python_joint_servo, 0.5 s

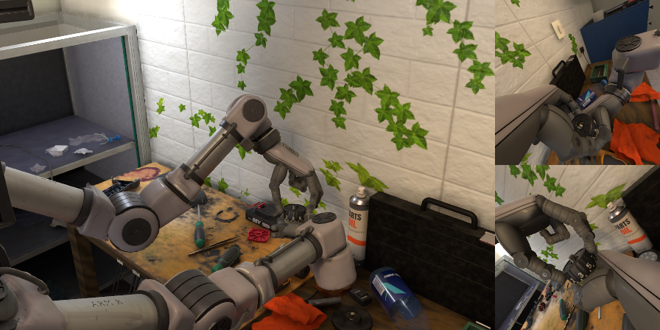R joints 51 -19 39 64 -65 8, 624 178 852, -43 89 -16, 90 41 -14, 2, tips 28 64 100, 26 108 122, 5 56 121, -11 54 122, -40 102 103. L joints 50 -4 78 25 -100 -20, 655 143 904, -12 -15 -98, -80 60 1, 43, tips 23 -19 124, 23 -77 126, 5 -75 125, -12 -43 56, -28 -39 51. Torso joints 328. Base. Camera 98 -654 1462, 44 79 -43, 86 -50 -3
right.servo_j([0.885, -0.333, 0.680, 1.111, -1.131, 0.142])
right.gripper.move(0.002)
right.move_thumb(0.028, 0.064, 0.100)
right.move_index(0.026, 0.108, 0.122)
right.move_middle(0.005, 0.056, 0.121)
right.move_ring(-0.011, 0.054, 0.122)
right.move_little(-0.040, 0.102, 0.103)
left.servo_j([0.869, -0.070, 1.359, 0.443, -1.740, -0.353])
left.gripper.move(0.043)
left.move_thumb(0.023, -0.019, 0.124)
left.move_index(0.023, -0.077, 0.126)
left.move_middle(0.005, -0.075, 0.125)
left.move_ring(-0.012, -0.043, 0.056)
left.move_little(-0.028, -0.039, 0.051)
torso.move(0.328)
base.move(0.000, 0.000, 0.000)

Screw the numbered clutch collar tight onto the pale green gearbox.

right.servo_j([0.923, -0.324, 0.616, 1.140, -1.153, 0.122])
right.gripper.move(0.000)
right.move_thumb(0.029, 0.084, 0.074)
right.move_middle(0.005, 0.050, 0.119)
right.move_little(-0.040, 0.102, 0.104)
left.servo_j([0.913, -0.031, 1.280, 0.590, -1.771, -0.505])
left.gripper.move(0.027)
left.move_thumb(0.012, -0.060, 0.108)
left.move_index(0.021, -0.051, 0.119)
left.move_middle(0.005, -0.054, 0.117)
left.move_little(-0.027, -0.040, 0.051)
